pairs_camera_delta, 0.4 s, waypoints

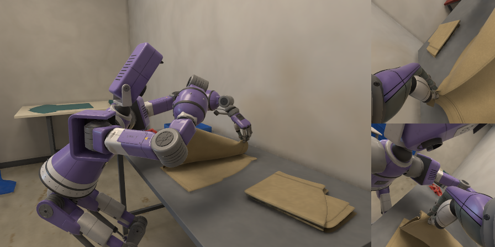R -34 -3 1083, -9 92 39, -45 -39 80, 0, tips 14 36 124, 22 48 125, 3 48 125, -12 47 122. L 303 85 1300, 21 92 34, -54 -18 82, 0, tips 16 -40 125, 21 -56 126, 5 -53 125, -13 -47 121. Base. Camera 1273, -1 -98 -22

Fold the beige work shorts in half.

R: position x=+0 y=+0 z=+0 thumb thumb_x=+7 thumb_y=+42 thumb_z=-23 index index_x=-4 index_y=-24 index_z=-13 middle middle_x=+2 middle_y=-12 middle_z=-8 ring ring_x=+0 ring_y=+1 ring_z=+0 | L: position x=+0 y=+0 z=+0 thumb thumb_x=+5 thumb_y=-42 thumb_z=-25 index index_x=-1 index_y=+26 index_z=-13 middle middle_x=+0 middle_y=+13 middle_z=-7 ring ring_x=+0 ring_y=+0 ring_z=+0 | base forward=+0 left=+0 turn_left=+0.0
